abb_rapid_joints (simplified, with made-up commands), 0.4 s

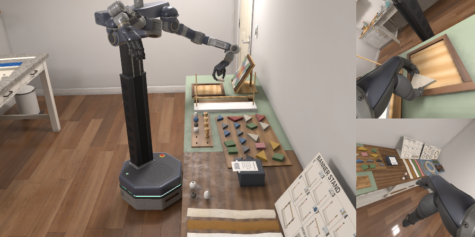R joints -8 107 64 75 -65 -100 -56, 545 -404 537, 3 0 -100, 100 -9 3, 96, tips 15 -12 123, 21 106 124, 4 106 125, -13 107 122, -28 104 102. L joints 86 62 -89 61 88 -105 -139, 299 480 112, 1 2 -100, 47 88 2, 38, tips 15 -20 124, 24 -72 125, 6 -73 125, -10 -43 56, -22 -42 51. Torso joints 759. Base. Camera 1884 -1320 1009, -67 58 -46, 67 74 -4
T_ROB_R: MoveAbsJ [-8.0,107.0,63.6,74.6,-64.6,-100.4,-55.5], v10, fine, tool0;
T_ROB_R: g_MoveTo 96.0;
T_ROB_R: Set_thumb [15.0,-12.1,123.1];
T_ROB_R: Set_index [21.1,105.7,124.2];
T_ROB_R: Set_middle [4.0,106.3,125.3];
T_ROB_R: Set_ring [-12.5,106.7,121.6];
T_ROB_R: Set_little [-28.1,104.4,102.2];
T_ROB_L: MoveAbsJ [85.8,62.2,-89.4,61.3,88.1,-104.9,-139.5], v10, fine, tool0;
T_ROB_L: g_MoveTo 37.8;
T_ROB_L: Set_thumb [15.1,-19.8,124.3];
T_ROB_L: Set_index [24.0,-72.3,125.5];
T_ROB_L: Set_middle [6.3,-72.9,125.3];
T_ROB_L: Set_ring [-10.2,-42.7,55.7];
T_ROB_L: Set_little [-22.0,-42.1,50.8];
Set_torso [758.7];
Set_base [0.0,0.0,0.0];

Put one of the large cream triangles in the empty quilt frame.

T_ROB_R: MoveAbsJ [-8.0,107.0,63.6,74.6,-64.5,-100.3,-55.5], v10, fine, tool0;
T_ROB_R: Set_thumb [14.9,-12.0,123.1];
T_ROB_L: MoveAbsJ [90.8,59.5,-98.1,70.2,77.9,-96.2,-147.9], v150, fine, tool0;
T_ROB_L: g_MoveTo 23.2;
T_ROB_L: Set_thumb [16.0,-31.1,122.3];
T_ROB_L: Set_index [23.1,-67.2,124.5];
T_ROB_L: Set_middle [6.4,-67.1,124.1];
T_ROB_L: Set_ring [-10.3,-42.6,55.7];
T_ROB_L: Set_little [-21.4,-41.3,51.1];
Set_base [0.1,-0.1,0.0];
